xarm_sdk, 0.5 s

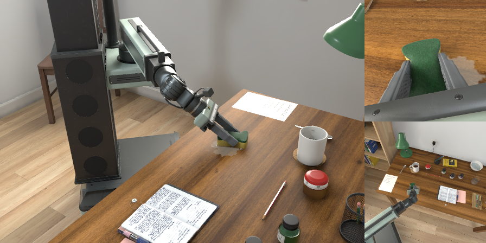R 330 -640 22, 72 -29 -63, -39 -92 -1, 44. Camera 5 -1706 757, 12 85 -52, 99 -16 -3
arm.set_servo_cartesian([330.2, -640.3, 22.2, -179.3, -50.6, -23.2])
arm.set_gripper_position(341)

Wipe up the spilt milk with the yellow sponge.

arm.set_servo_cartesian([302.2, -707.2, 21.9, -179.9, -50.6, -23.1])
arm.set_gripper_position(320)
